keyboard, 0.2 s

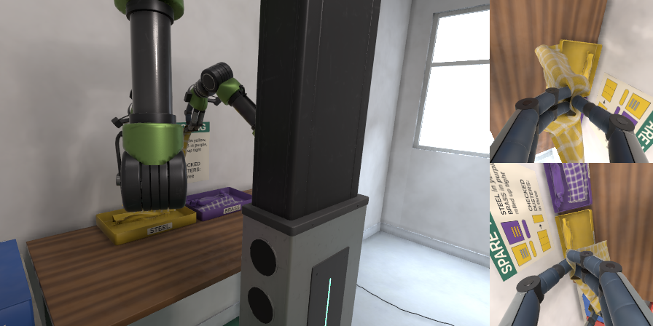R -192 96 1028, -31 88 35, 52 47 -71, 0, tips 0 -4 145, 12 2 146, -12 4 148. L -318 158 900, -18 90 41, -63 -42 65, 0, tips 0 10 143, 12 -8 146, -12 -8 146. Base. Camera 1344, 1 21 98, 100 -4 0

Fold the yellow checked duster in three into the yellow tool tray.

L> z44 thumb 0 21 3 index 0 -17 2 middle 0 -18 2
